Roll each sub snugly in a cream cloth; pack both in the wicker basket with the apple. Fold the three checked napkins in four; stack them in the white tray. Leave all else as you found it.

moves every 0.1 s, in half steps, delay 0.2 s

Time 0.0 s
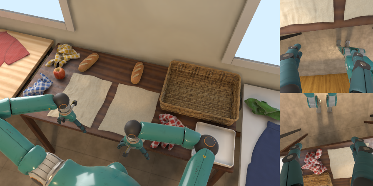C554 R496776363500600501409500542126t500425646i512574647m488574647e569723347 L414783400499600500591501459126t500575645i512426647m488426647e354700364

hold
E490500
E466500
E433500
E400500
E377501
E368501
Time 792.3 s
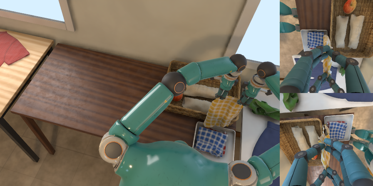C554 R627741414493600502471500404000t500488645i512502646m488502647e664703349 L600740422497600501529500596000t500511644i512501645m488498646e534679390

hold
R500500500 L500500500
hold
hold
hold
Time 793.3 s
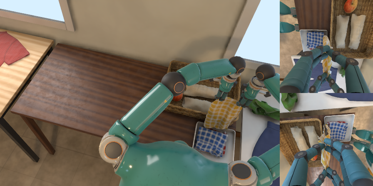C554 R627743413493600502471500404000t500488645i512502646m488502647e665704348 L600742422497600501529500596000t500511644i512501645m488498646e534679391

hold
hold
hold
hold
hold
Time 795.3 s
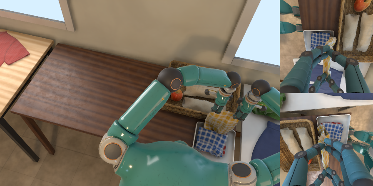C554 R623755401493600502471500404000t500488645i512502646m488502647e669707339 L596753409498600501529500596000t500511644i512501645m488498646e530672390

R489528464499500502500e506492473 L489528464
R487530463e506494473 L487530463
R488528461 L487530463
R490530462 L489530464
R489530464 L489530464
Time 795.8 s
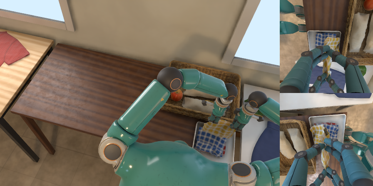C554 R620762391492600502471500404000t500488645i512502646m488502647e671706332 L593761399498600501529500596000t500511644i512501645m488498646e529669387

R489532464 L488532465
R490532464 L488532468
R489532466 L488532468
R491532467 L489532466
R491534467 L489534466
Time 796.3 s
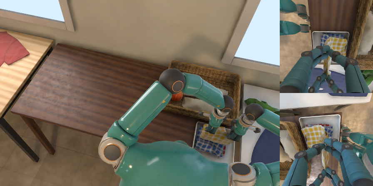C554 R617771381493600502471500404000t500488645i512502646m488502647e672707326 L590769390498600501529500596000t500511644i512501645m488498646e531668385

R490532469 L490534469
R492526474 L492528477
R494520483 L494520483
R498510492 L496510491
R499504497
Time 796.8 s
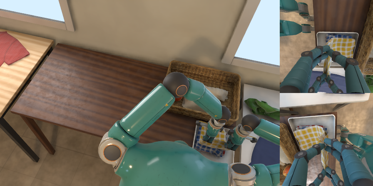C554 R614779374493600502471500404000t500488645i512502646m488502647e673708323 L588777382498600501529500596000t500511644i512501645m488498646e534669382

L500500500
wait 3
R498494499 L498496499
R498490496 L497490498
R497484494 L496484495
R497480494 L495480493
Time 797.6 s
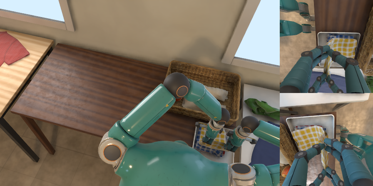C554 R614779373493600502471500404000t500488645i512502646m488502647e673709322 L588778381497600501530500596000t500511644i512501645m488498646e534669381

R496478495 L495478493
R494478494 L494478494
R492478493e504522498 L494478494
R494478494e505552499 L494478494
R497484494e504558500 L495482493
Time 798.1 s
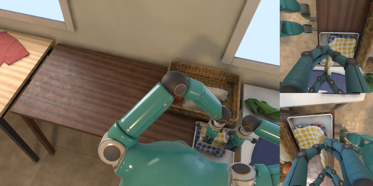C554 R613774371493600502471500404000t500488645i512502646m488502647e672706321 L586773379498600501530500596000t500511644i512501645m488498646e532665380

R499488497e504548500 L498486496
R499496497e502530501
hold
L500498500
R500500500
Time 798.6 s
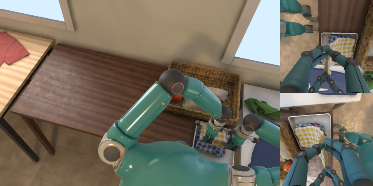C554 R612771370492600502471499404000t500488645i512502646m488502647e673718321 L585769378498600501530500596000t500511644i512501645m488498646e530663379

hold
hold
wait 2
R498496496497500501500 L498496496497500501500
R496492491495500501500 L495492493495498501500
R496492491492500502500 L496492491491498504500
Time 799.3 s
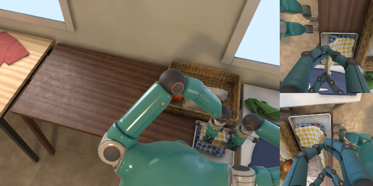C554 R612770370493600502471500404000t500488645i512502646m488502647e673718321 L585769378498600501530500596000t500511644i512501645m488498646e530662379

R497496494492500502500 L498498492489500503500
R500510500495500501500 L501510498
R504524505 L503522506
R507536508 L506536510
R509542512503500499500 L507544511503500499500
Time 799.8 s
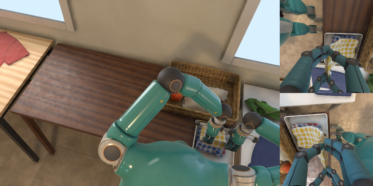C554 R611769368491600496471494404000t500488645i512502646m488502647e673718323 L585768376496600494529507595000t500511644i512501645m488498646e529664383

R508546514 L506544513
R508542514505500499500 L505542515505500499500
R506540513508500498500 L507540516508500498500
R505538515508500498500 L505538515508500498500
R505536515508500498500 L505536515508500498500
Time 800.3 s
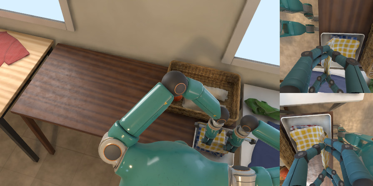C554 R613780371491600497471494405000t500488645i512502646m488502647e673725322 L586778379496600495529506596000t500511644i512501645m488498646e534671384

R506534517510500499500 L506534517509500496500
R507532520511502497500 L507530520512502495500
R508530523514502496500 L508530523514502496500
R508526526515500495500 L508528526515500495500
R509524528516500493500 L508526530515500495500
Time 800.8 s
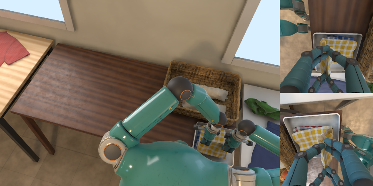C554 R615789376493600505471503404000t500488645i512502646m488502647e673730321 L588788384499600503529497596000t500511644i512501645m488498646e539675381

R508524530516500493500 L507524532515502495500
R506522529515500495500 L508524530515500495500
R507518527515502495500 L506520529516500493500
R508516526517502494500 L506518526516502493500e517512478
R507516525517502494500 L506516526516502493500e513512485
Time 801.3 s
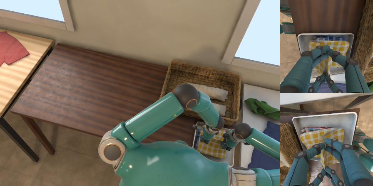C554 R617797385499598519471518406000t500488645i512502646m488502647e672735322 L591796393503598518530482594000t500511644i512501645m488498646e544679375

R506514526516502493500 L506516526516502493500e515514481
R506512526516502493500 L506512526516502493500e516512477
R505508524515502495500 L507510525516502493500e516512472
R504508516512500495500 L505510519512500495500e514512476
R505504512509500496500 L504506514509500496500e512510479
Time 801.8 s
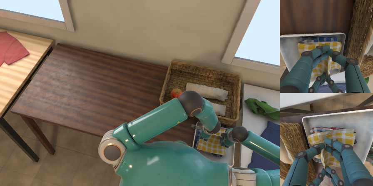C554 R619801391505595532471532410000t500488645i512502646m488502647e671740322 L592800399510595530529468590000t500511644i512501645m488498646e548682370

R501504505 Le505504491
R500498504503500499500
hold
R500500500 L500500500
hold
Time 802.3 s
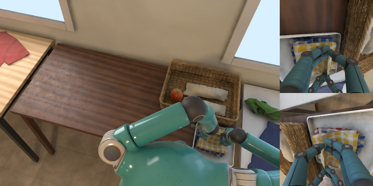C554 R620802395508591540472540413000t500488645i512502646m488502647e670742321 L593801403513592538529460587000t500511644i512501645m488498646e550684366

R501496498 L501498498
R499488497496500502500 L499488497496500502500
R499478495491500504500 L499476495493500505500e475482543
R498468492488500505500 L496466491488500505500e460476565
R499462490485498505500 L496462486485498505500e459476559
R496464486484498507500 L496462484484498507500
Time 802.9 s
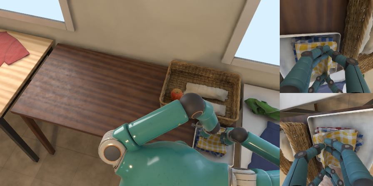C554 R620799394507593537471538412000t500488645i512502646m488502647e671740322 L593799403511593536529462588000t500511644i512501645m488498646e548682370

R497464485484498507500 L498462483484498507500
R498466480485498505500 L496466479484498507500
R496470479484500504500 L494468478484498507500
R493472475483500506500 L493470475483498506500
R493472473483500506500 L493470473483500506500
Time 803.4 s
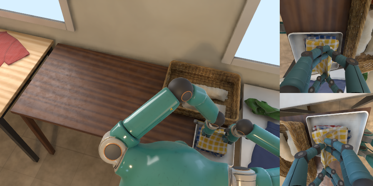C554 R619790390501597525471524407000t500488645i512502646m488502647e672732324 L592789398506597523529477593000t500511644i512501645m488498646e539677383

R490472469483498506500 L490472469485500505500
R489474466483498506500 L488476465484498507500
R490482464483500506500 L489480464483498506500
R490488464485500505500 L490488464484500504500
R489494466488500505500 L489496466488500505500
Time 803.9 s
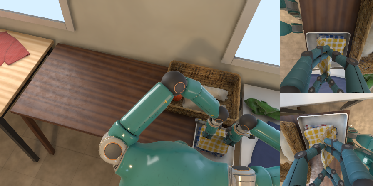C554 R616782382495599509471507405000t500488645i512502646m488502647e673727324 L589781390500600508529492595000t500511644i512501645m488498646e533675388

R489500466491500504500 L489500466491498504500
R491502467492500502500 L490502469492498502500
R491504472493500500500 L491504472493500500500
R492510477495500501500 L492510477495500501500
R497514482496500502500 L494514483496500502500
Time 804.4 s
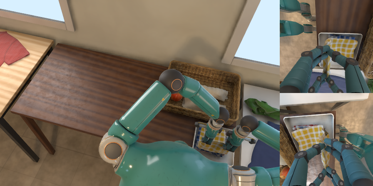C554 R613781372491600499471497404000t500488645i512502646m488502647e673724322 L587780380496600497529504596000t500511644i512501645m488498646e531675390

R498514487497500501500 L497516489497500501500
R499512495 L499512495
L498506499
R500502500
L500500500
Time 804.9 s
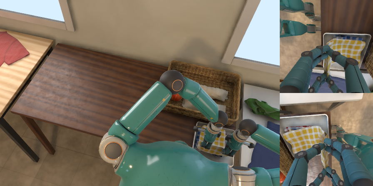C554 R612784368491599496471493405000t500488645i512502646m488502647e673725321 L586783376496600494529507595000t500511644i512501645m488498646e532676390

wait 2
R501502503 L501502503
R502504508503500499500 L502504508503500499500
R505508515505500499500 L504508516505500499500
R509510521508500498500 L509508521508500498500
R510510527511500497500 L508510526511502497500
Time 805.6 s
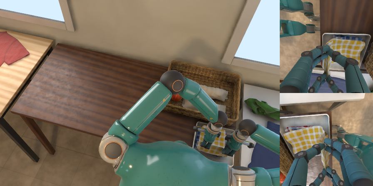C554 R612785369491600497471495405000t500488645i512502646m488502647e673726321 L586784377496600495529506596000t500511644i512501645m488498646e532677390

R508510530512500495500 L508510530512502495500
R509510533512500495500 L510510531514500496500
R511508534515502495500 L511510534515500495500
R511508534515502495500 L511510534515500495500
R511510534515500495500 L511510534515500495500
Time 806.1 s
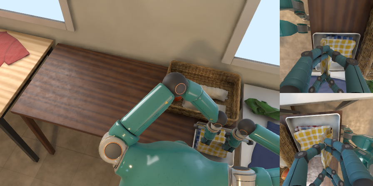C554 R615788377495600507471505404000t500488645i512502646m488502647e673728322 L588786385499600506529495595000t500511644i512501645m488498646e535677388

R511512534515500495500 L511512534515502495500
R510514531515500495500 L509514533515502495500
R508516530515500495500 L507518532515500495500
R506520529516500496500 L507520532515500495500
R507522527516502496500 L506524529515500495500
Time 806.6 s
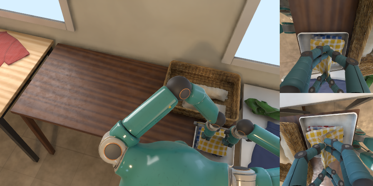C554 R618791386500598520471519406000t500488645i512502646m488502647e672732323 L591790394504598519530481594000t500511644i512501645m488498646e538677384

R507524527515502495500 L507526525516500493500
R505524524515500495500 L506526522515500495500
R503524518513500494500 L505526519512502495500e516516484
R504524516510500494500 L504526516510500494500e513524498
R503524515509500496500 L503526515510500494500e509522501
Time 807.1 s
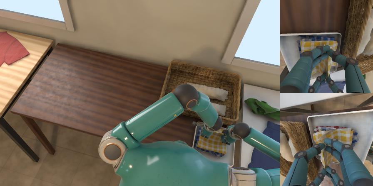C554 R620797394504594533472533410000t500488645i512502646m488502647e671737323 L593796402509594532528467590000t500511644i512501645m488498646e544680377

R503522511509500496500 L503522511507500495500e509520501
R501516505506500497500 L501516505505500496500e507514500
R501510503 L501512503503500499500
hold
hold
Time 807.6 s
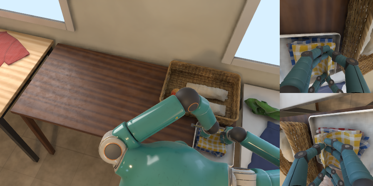C554 R620802397508591540473540413000t500488645i512502646m488502647e670742322 L594802405513592538527460588000t500511644i512501645m488498646e546686377

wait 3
R500504500 L500504500
R500508500 L500508500e498508508
R500512500500498500500 L500512500501498498500e496512514
R501514503 L499514502e496514514
R502516504498498499500 L500518500498498499500e496518519
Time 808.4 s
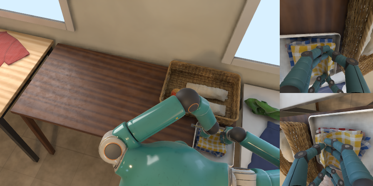C554 R621803397508591540473540413000t500488645i512502646m488502647e670743322 L594803405513592538527460587000t500511644i512501645m488498646e546687378

R504508509498498499500 L502510504496498500500e492514523
R503510511496498500500 L502512508495498501500e487520534
R503508515493498500500 L505508515493500500500e484520537
R502510513490500501500 L502510513492500502500e482522536
R502510508492500502500 L502508508492500502500e486520529
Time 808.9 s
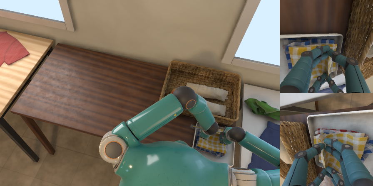C554 R621806399508592539475539412000t500488645i512502646m488502647e669744324 L594806406512592537525461589000t500511644i512501645m488498646e544691384

R501514503492500502500 L501512503492500502500e490520522
R502510501492500502500 L500512500492500502500e493516517
R501502503
L500504500
hold
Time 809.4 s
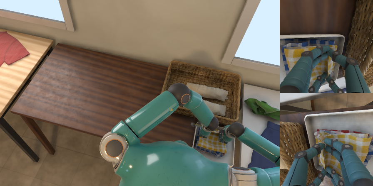C554 R621809401506595532474532409000t500488645i512502646m488502646e668746327 L595809408511595530526468591000t500511644i512501645m488498646e541696391

Rm500495498
Rt500505498 Lt500497499m500503499
R502500501t500502499i500502500m500501499 Lt500500499i500496501m500498500
Rt500496500i500511501m500511500 L501500503t500506501i500486502m500489501
R502500504t500491500i500517501m500517500 Lt500510502i500480502m500483501
R501500505t500490501i500516501m500517501 L501498505t500510502i500482501
R500498504m500511500
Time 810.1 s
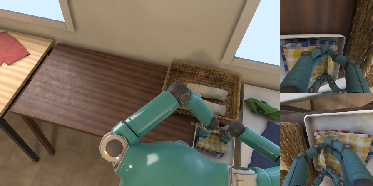C554 R622809401506595530474531408000t500488645i512504646m488504646e668746327 L595809408510595529526469592000t500511644i512498646m488495646e541697391

R501498503t500497500m500505500 L501500503
R501500503 L501500503m500498500
R501500503
R500500504 L502500504
L502500504
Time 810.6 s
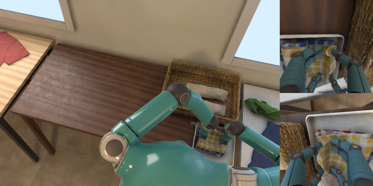C554 R622809402506595530474531408024t500479645i512520647m488520646e668746328 L595809409510595529526469592024t500521646i512480647m488481647e540697392

R501500503 L501500503
hold
R500500500
hold
hold
